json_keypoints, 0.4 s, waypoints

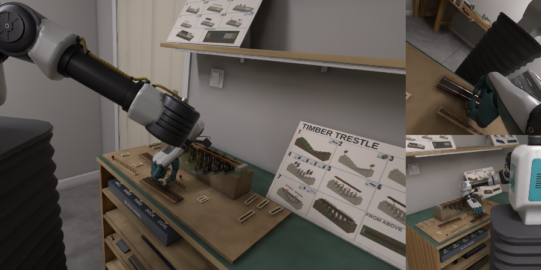R 207 -444 31, -8 7 -99, -69 72 10, 4, tips 18 33 106, 18 61 108, 6 44 74, -10 40 66, -21 39 60. Base. Camera -507 -541 462, 95 -2 -32, 1 -100 9
{"arm": {"points": [216.0, -452.1, 150.5, 215.2, -452.6, 29.8, 198.6, -435.2, 32.3], "thumb": [17.6, 33.2, 106.4], "index": [18.1, 60.7, 108.0], "middle": [6.5, 43.9, 74.0], "ring": [-10.0, 40.1, 66.0], "little": [-21.5, 39.2, 60.0]}, "base": [0.0, 0.0, 0.000]}

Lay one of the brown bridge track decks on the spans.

{"arm": {"points": [216.2, -451.3, 138.4, 215.6, -452.1, 17.8, 198.5, -434.2, 20.3], "thumb": [17.7, 33.1, 106.4], "index": [17.8, 60.7, 108.4], "middle": [5.7, 43.9, 74.2], "ring": [-9.9, 39.9, 66.2], "little": [-21.3, 39.5, 59.7]}, "base": [0.0, 0.0, 0.001]}
